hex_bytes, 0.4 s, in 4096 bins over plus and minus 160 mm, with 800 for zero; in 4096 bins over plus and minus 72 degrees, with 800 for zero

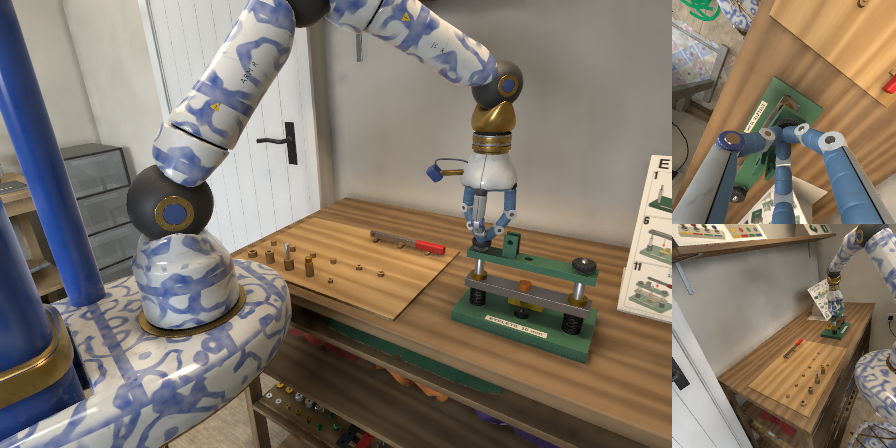R 245 298 649, 0 100 0, 56 0 83, 0, tips 0 -8 143, 6 2 143, -5 2 143. Base. Camera 464, -2 38 93, 100 6 0

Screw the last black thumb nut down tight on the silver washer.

7FE7FE802807802D9BEA180071E87F90689B8AE6F98A18B6800802802
